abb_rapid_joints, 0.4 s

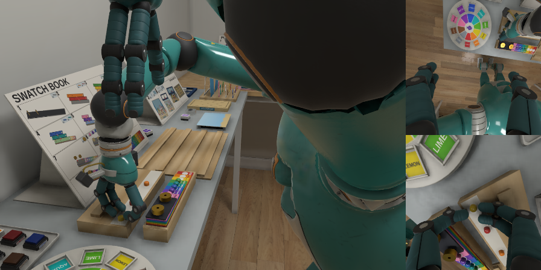R joints 137 29 -96 83 110 -75 111, 486 84 34, 0 0 -100, 85 -53 0, 14, tips 0 -16 129, 12 16 131, -12 15 131. L joints 170 86 -92 103 -47 115 -30, 375 250 346, 0 0 -100, 0 -100 0, 126, tips 0 75 145, 12 -74 147, -12 -74 147. Torso joints 338. Base. Camera 266 624 431, 9 -93 -36, -99 -10 0
T_ROB_R: MoveAbsJ [137.2,28.5,-96.0,83.5,110.4,-74.9,111.4], vmax, fine, tool0;
T_ROB_R: g_MoveTo 14.4;
T_ROB_R: Set_thumb [0.0,-16.2,129.4];
T_ROB_R: Set_index [11.5,15.6,130.8];
T_ROB_R: Set_middle [-11.5,14.9,130.6];
T_ROB_L: MoveAbsJ [169.8,85.5,-91.7,102.9,-47.1,115.4,-30.2], vmax, fine, tool0;
T_ROB_L: g_MoveTo 126.1;
T_ROB_L: Set_thumb [0.0,75.1,145.4];
T_ROB_L: Set_index [11.5,-74.1,146.5];
T_ROB_L: Set_middle [-11.5,-74.1,146.5];
Set_torso [338.3];
Set_base [0.0,0.0,0.0];

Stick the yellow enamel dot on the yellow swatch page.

T_ROB_R: MoveAbsJ [137.1,28.4,-96.6,83.6,110.5,-74.3,111.4], vmax, fine, tool0;
T_ROB_R: g_MoveTo 8.9;
T_ROB_R: Set_thumb [0.0,-12.2,129.4];
T_ROB_R: Set_index [11.5,10.6,130.8];
T_ROB_R: Set_middle [-11.5,10.9,130.6];
T_ROB_L: MoveAbsJ [169.7,85.6,-91.7,103.0,-47.1,115.3,-30.2], vmax, fine, tool0;
Set_base [-0.1,-0.2,0.0];
